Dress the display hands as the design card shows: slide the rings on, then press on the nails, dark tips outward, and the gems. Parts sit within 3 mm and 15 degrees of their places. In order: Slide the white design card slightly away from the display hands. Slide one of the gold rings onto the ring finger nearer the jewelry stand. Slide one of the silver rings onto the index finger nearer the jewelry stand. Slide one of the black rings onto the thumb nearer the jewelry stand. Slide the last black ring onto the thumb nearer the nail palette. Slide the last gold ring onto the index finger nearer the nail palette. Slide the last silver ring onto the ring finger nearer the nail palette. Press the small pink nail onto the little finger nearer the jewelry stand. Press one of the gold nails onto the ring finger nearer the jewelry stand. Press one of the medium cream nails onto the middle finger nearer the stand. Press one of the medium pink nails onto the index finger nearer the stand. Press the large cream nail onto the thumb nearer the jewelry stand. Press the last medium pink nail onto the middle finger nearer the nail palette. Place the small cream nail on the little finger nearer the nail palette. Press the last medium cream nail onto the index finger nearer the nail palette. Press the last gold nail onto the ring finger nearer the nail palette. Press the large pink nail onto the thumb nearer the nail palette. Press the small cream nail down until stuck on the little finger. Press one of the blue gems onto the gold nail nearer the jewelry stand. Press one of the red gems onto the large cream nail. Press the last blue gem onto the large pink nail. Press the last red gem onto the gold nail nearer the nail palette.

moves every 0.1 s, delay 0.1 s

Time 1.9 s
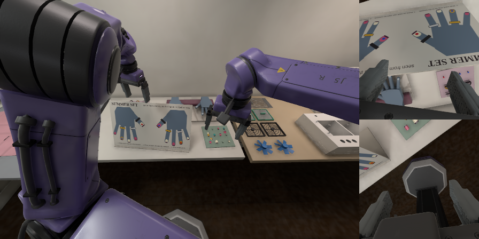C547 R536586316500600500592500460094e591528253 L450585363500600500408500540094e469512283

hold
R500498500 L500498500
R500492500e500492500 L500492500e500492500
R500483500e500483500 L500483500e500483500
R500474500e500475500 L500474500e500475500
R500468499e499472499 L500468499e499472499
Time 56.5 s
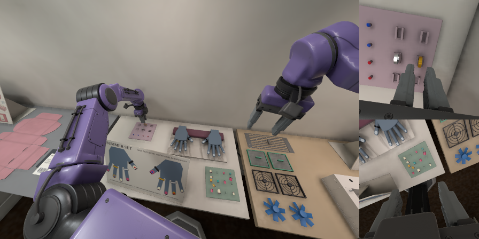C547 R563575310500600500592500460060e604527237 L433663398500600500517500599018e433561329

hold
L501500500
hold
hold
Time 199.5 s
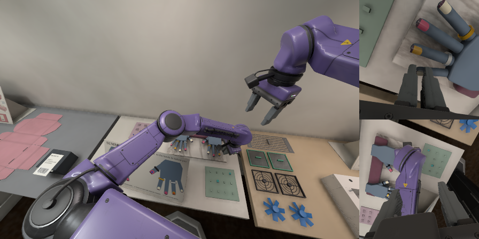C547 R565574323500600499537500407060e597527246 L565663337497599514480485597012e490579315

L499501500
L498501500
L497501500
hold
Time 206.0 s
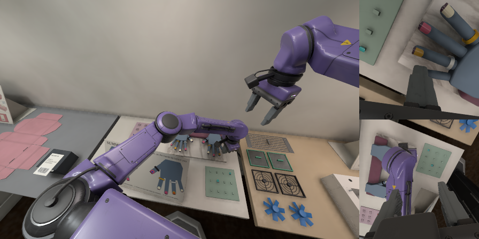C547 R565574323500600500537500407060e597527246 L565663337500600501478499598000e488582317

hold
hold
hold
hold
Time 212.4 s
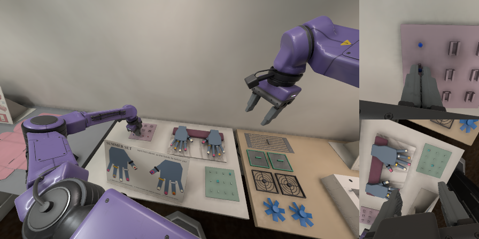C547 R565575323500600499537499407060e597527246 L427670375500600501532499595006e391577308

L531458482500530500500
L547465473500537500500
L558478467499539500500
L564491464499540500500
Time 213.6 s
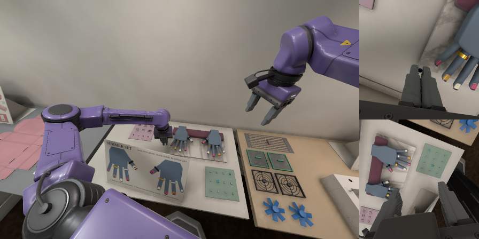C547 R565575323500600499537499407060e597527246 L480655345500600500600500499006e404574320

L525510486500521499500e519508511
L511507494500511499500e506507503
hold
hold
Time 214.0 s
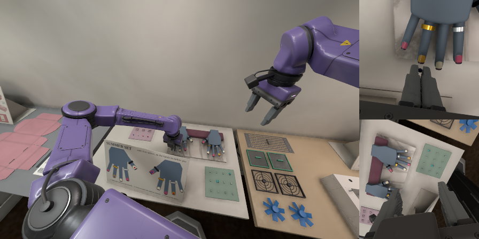C547 R565575323500600499537500407060e597527246 L490658339500600500595500470006e412575324

hold
hold
L501502503
L501505505
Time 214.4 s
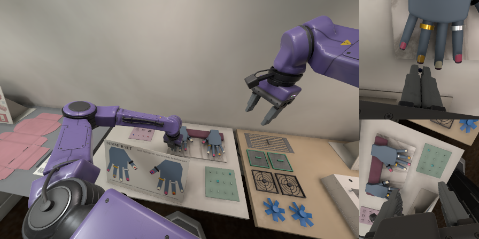C547 R565575323500600499537500407060e597527246 L491658339501600500595499469006e412575324

L502507506
L502508505
L502508504
L501507503
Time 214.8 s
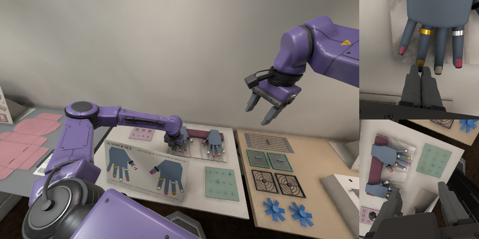C547 R565575323500600499537500407060e597527246 L491660340500600500595500469006e414576325

L500506501
hold
hold
L500501500
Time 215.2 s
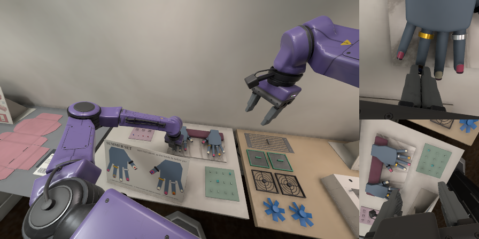C547 R565575323500600499537500407060e597527246 L491662341500600500595500469006e415577325

hold
hold
L500501500500500500510
L500501500500500500507
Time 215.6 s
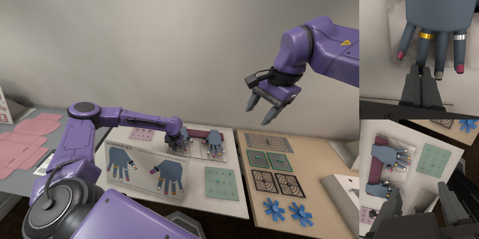C547 R565575323500600500537500407060e597527246 L491663341500600500595500469006e415577325

hold
hold
L500498500
L500495500
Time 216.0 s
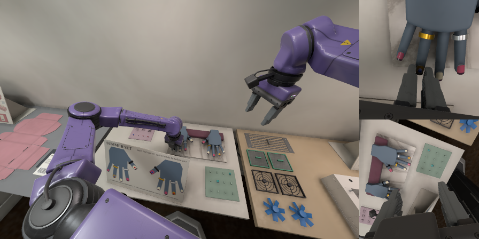C547 R565575323500600499537499407060e597527246 L491663341500600500595500469013e415577325

L500492500
L500492501
L501494502
L501497503
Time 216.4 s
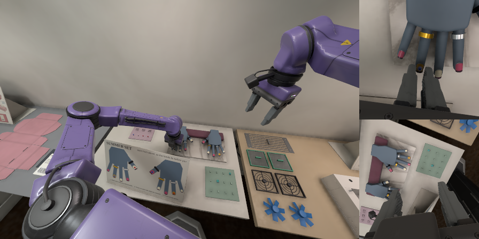C547 R565575323500600499537500407060e597527246 L491661341500600500595500469013e414576325

L501500502500500500487
hold
L500503500
L500503500
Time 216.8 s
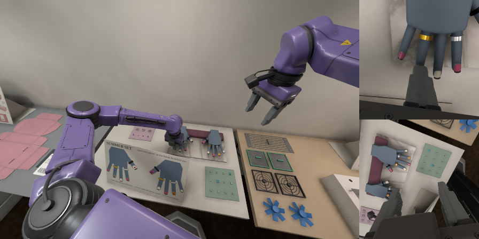C547 R565575323500600499537500407060e597527246 L492660342500600500595500469000e415576325

L500504500
L500505500
L500507500
hold
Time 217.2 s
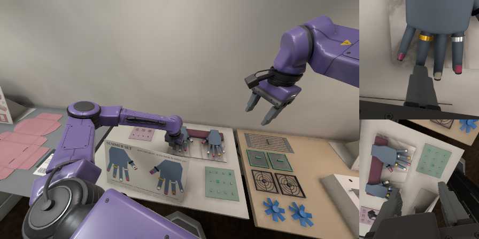C547 R565575323500600499537500407060e597527246 L492662342500600500595499469000e415576325

L500506499500500501500
hold
hold
hold
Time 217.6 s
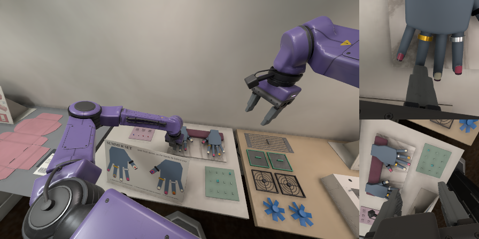C547 R565575323500600500537500407060e597527246 L492662343500600501595500469000e416576326

hold
hold
L499505500
hold
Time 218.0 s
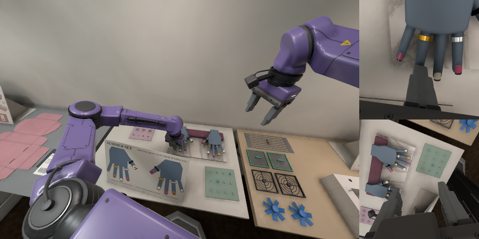C547 R565575323500600500537500407060e597527246 L492662343500600501595500469000e416576326

L499499500
L498493500
L493487503500497500500
L486483508500493500500
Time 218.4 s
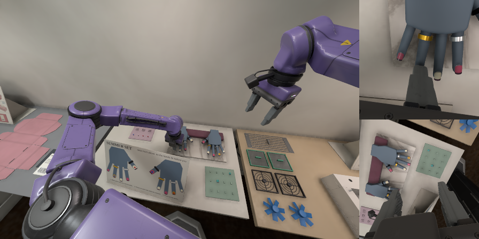C547 R565575323500600499537500407060e597527246 L492661342500600500595500469000e415576326

L471484517500486500500e476497488
L456488527500480500517e467500482
L445493533500475500500
L441498536500474500500
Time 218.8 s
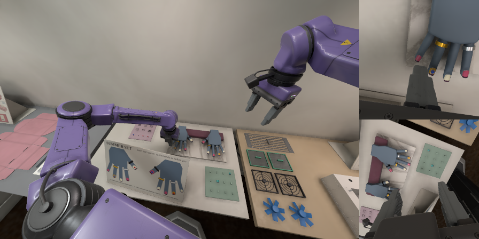C547 R565575323500600500537500407060e597527246 L483656347500600500598500482000e408574322

L441500536500474500500
L441501535500474500500
L442505535500474500500
L444513533500474501500
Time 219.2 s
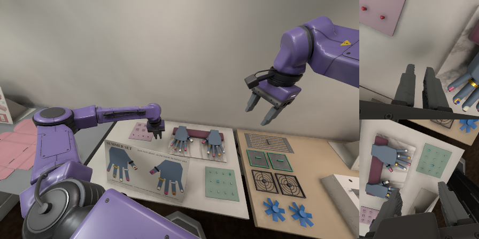C547 R565575323500600499537500407060e597527246 L463655359500600500599500514017e397575314

L454525528500474501500e494508496
L466534521500475501500e501510500
L480533512500480500500e504510503
L491525506501486500500e504508503
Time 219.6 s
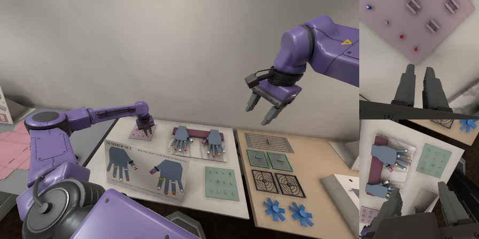C547 R565574323500600499537500407060e597527246 L446662369500600499590500544017e394576312

L497513502e502503502
L500506499
hold
hold
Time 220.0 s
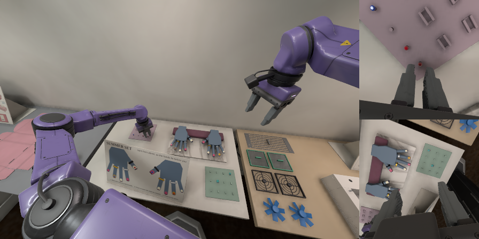C547 R565575323500600499537500407060e597527246 L444669371500600500584500555017e395578313

hold
L500504501
L500508501499499501500
L500512500
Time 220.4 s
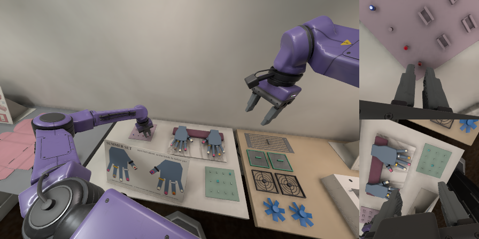C547 R565575323500600499537500407060e597527246 L444669371500600500584500554017e395578313

L501512500
L500511500
L500508500
hold
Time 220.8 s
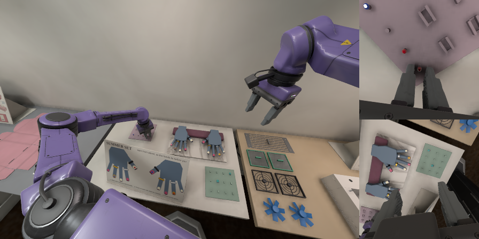C547 R565575323500600499537500407060e597527246 L444674371499600499583501555017e397579314

hold
L500500500
L500500500500500500489
hold
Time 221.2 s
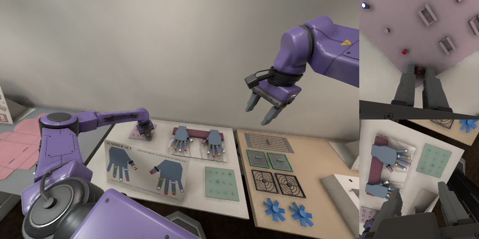C547 R565575323500600499537500407060e597527246 L444674371499600499583501555016e397579314

hold
hold
L500500500500500500497
L500500500500500500505
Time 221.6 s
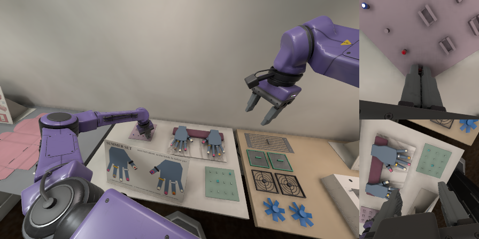C547 R565575323500600499537500407060e597527246 L444674371499600499583501555006e397579314

hold
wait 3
L500492500
L500484500
L502474500
